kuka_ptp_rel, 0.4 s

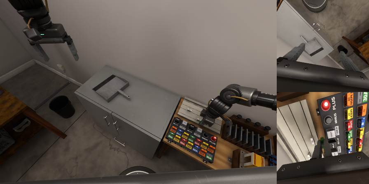R joints 61 58 -95 97 -62 -19 69, 417 -422 92, 0 0 -100, -83 55 0, 8. L joints 132 28 -129 93 -72 36 148, 552 288 507, 0 0 -100, 0 100 0, 110. Torso joints 916. Base. Camera 126 -4 805, 62 -3 -79, -5 -100 0

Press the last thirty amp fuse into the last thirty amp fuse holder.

R: PTP_REL {A1 -7.00, A2 8.60, A3 -0.86, A4 14.92, A5 4.47, A6 -8.47, A7 2.92}
R: GRIP(0.0)
L: PTP_REL {A1 -0.07, A2 -0.03, A3 -0.07, A4 -0.17, A5 0.02, A6 0.03, A7 -0.14}
